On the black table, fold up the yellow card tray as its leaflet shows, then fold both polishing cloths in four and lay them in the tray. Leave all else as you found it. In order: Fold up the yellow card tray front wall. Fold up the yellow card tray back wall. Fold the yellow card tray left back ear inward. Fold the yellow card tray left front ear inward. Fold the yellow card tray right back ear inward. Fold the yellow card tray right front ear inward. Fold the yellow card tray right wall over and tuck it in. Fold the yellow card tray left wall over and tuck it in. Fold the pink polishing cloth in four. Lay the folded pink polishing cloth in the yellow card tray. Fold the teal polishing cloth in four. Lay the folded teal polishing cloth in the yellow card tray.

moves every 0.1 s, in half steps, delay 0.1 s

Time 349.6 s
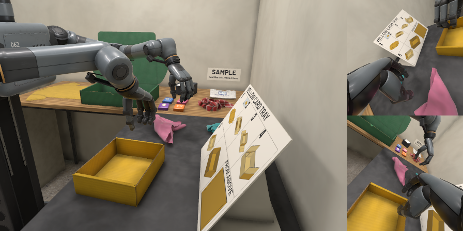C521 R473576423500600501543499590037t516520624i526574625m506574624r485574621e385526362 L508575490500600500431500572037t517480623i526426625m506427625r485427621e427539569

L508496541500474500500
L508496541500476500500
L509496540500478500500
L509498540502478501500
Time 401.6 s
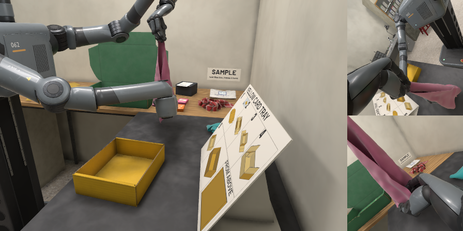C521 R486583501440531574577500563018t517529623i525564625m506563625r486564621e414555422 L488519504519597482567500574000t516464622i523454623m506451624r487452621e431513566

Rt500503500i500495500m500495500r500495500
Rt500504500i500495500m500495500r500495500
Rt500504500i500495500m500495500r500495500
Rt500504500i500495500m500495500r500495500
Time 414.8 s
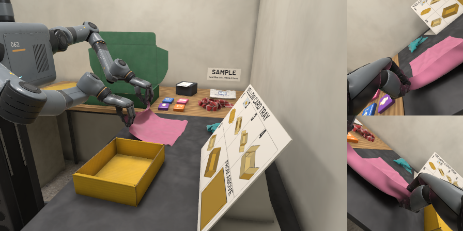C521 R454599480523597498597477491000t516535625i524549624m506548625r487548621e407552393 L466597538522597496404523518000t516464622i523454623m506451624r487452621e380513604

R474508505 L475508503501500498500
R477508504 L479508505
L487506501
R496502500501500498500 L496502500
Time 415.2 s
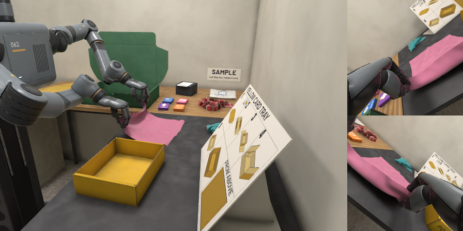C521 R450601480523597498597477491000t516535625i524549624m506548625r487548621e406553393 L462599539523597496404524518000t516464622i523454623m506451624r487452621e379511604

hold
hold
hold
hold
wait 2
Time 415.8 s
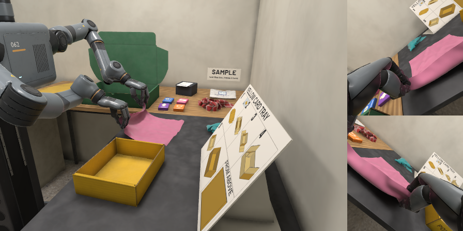C521 R449601480524597498597476490000t516535625i524549624m506548625r487548621e406553393 L462599539523597496404524518000t516464622i523454623m506451624r487452621e379511604

R503490497499500502500 L508490496499502502500
R508480496500502504500 L517480494
R512474496500504504500 L524474492500502504500
R515474493500506506500 L527474491502502507500
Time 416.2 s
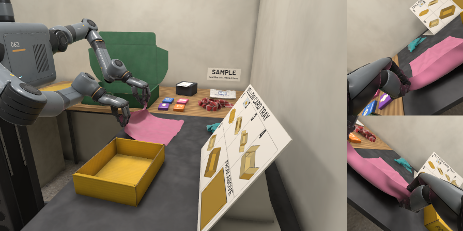C521 R451597480522598498597478489000t516535625i524549624m506548625r487548621e407552393 L465595538521598496404522519000t516464622i523454623m506451624r487452621e380510604

R518476492500506506500 L530476488502504505500
R521480491502504507500 L535480487502504505500
R525486490502504507500e506486496 L539486487502504507500
R530494488502506507500e507486498 L542492486502504507500
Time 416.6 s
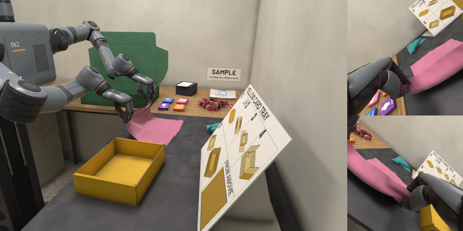C521 R455593478517599498597483485000t516535625i524549624m506548625r487548621e408550392 L472591535516599496404517522000t516464622i523454623m506451624r487452621e384514604

R535496487502506507500 L547498483502504505500
R539496487502504507500 L551500483502504507500
R542496486502504507500 L552500481502504507500
R542496486502504507500 L552500481502504507500
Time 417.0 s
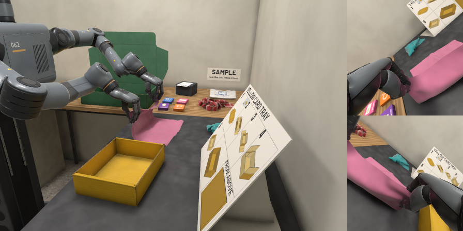C521 R463593475511599498598489482000t516535625i524549624m506548625r487548621e409548392 L483591531511599497404511525000t516464622i523454623m506451624r487452621e392524601

R540498485502504507500 L549502482502504505500
R542500486502502507500 L549502484502504505500
R541508488502502507500e507490505 L546510485502502507500
R538514489500502504500e506492507 L545518487502502507500
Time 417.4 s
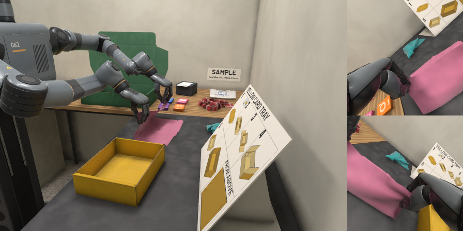C521 R472593472505600499598494480000t516535625i524549624m506548625r487548621e410547393 L493592528505600498404506528000t516464622i523454623m506451624r487452621e401530597

R537518488500502504500e504496506 L541524488502502505500
R534522489502502505500 L537526488500500504500
R530520490 L534524489501500503500
R525520490501500503500 L531524490501500503500
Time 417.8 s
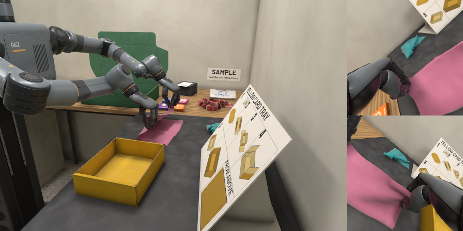C521 R479598470502600500598498478000t516535625i524549624m506548625r487548621e410546395 L501598525501600499404501529000t516464622i523454623m506451624r487452621e409536591

R522520491 L527524491
R522520493501500503500 L522524493502500501500e520512480
R517520494 L517522494e517508483
R515516495 L515518495500500500500
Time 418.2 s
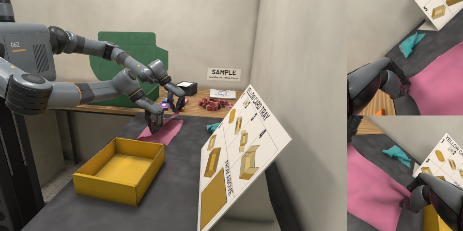C521 R484602469500600500598500479000t516535625i524549624m506548625r487548621e411547396 L506603523500600500404500529000t516464622i523454623m506451624r487452621e413539586

R508510496 L508512496
L503502499
hold
hold
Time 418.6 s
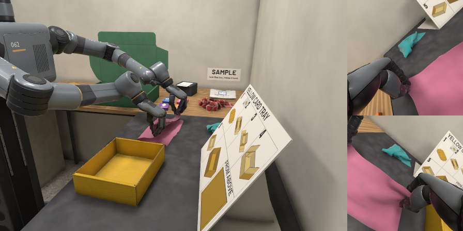C521 R485603468500600500598500479000t516535625i524549624m506548625r487548621e411548397 L507605523500600500404500529000t516464622i523454623m506451624r487452621e414540585

hold
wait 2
R503504499 L504506500
R504510500 L511510500
R504512500 L511512500
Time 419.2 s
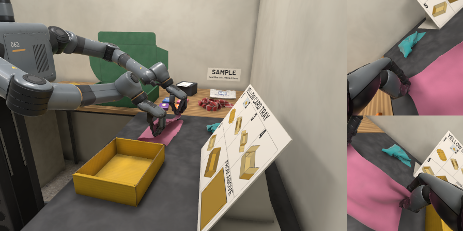C521 R485604468500600500598500479000t516535625i524549624m506548625r487548621e411548397 L508606523500600500404500529000t516464622i523454623m506451624r487452621e414541584

R505508498 L509510499
R503504499 L506508500
R500502500 L504504500
R500502500
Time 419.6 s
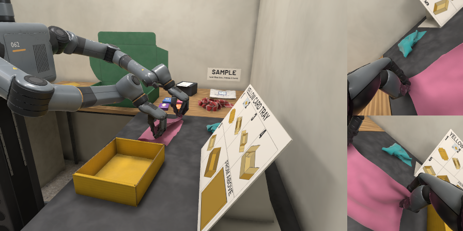C521 R486606468500600500598500478000t516535625i524549624m506548625r487548621e411549397 L510607523500600500404500529000t516464622i523454623m506451624r487452621e415542583

hold
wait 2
Rt502515496i500494498m500498498r500502500 Lt502493498i500502499m500501499r500498500
Rt501504498i501507502m500508500r499507500 Lt501501500i501492502m500492501r499490501
Rt501492499i502517501m500515500r498517500 Lt501510501i502480502m500483501r498481500
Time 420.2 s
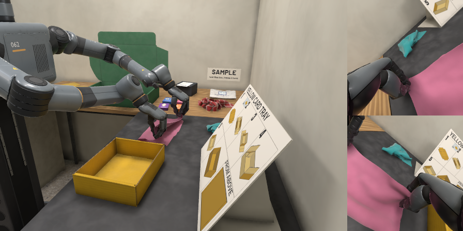C521 R486606468500600500598500478000t516536624i524551625m506550625r487550621e411549397 L510608523500600500404500529000t516464622i523454623m506449624r487449621e415542583

Rt501487499i502520500m500517500r498519501 Lt501513501i502478501m500480501
Rt500486500m500511499r499512500 L500500500i502482500m500487500r499492499
Rt500493500m500509500r499508499 Li501490499m500494499r499493500
hold
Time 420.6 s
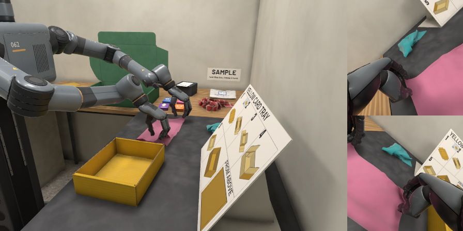C521 R486606468500600500598500478029t517523623i526570625m506567624r486568621e411549397 L510608523500600500404500529029t517476623i526431625m506430625r486433621e415542583

Rr500503500 Lm500499500
Rm500501500
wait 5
R512500496 L511500498
R531500490 L531498492
